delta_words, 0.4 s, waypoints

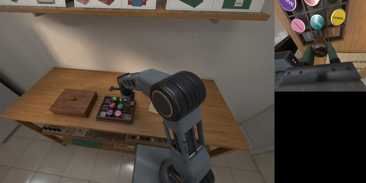R -63 557 401, 0 100 0, 13 0 99, 40. Base. Camera 1569, 0 75 66, 100 0 0

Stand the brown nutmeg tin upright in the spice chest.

R right 1 down 9 away 1 cw 1 close 10 B500500500
